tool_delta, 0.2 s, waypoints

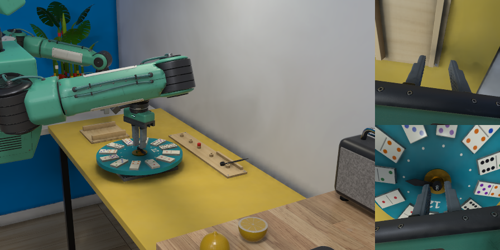R -166 621 1563, -1 100 0, -73 -1 69, 25. L -348 617 1941, 0 100 0, -46 0 89, 42. Base. Camera 1461, 0 33 94, 100 0 0

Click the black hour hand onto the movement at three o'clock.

R501500500500499500484 L500500500 B500500500
